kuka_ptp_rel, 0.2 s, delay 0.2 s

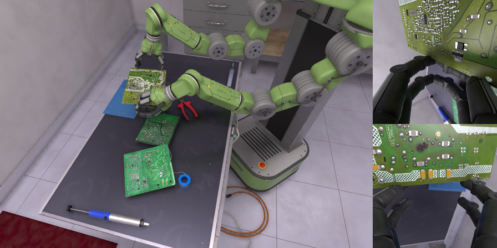R joints 23 5 76 47 117 150 126, 552 -404 163, 22 -12 -97, 82 -51 25, 80, tips 18 -48 146, 18 48 146, -18 48 147, -18 -48 147. L joints -31 27 23 69 23 -76 18, 697 -176 150, 69 -45 -57, -48 32 -82, 0, tips 18 5 144, 18 -4 145, -18 -6 145, -18 3 143. Torso joints 441. Camera 856 473 818, -32 -56 -77, -86 52 -2

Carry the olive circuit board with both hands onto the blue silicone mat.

R: PTP_REL {A1 3.04, A2 10.13, A3 -8.15, A4 -4.16, A5 4.39, A6 -4.31, A7 -0.57}
R: GRIP(81.0)
L: PTP_REL {A1 -2.51, A2 8.63, A3 -3.74, A4 -9.53, A5 -5.47, A6 5.21, A7 2.64}
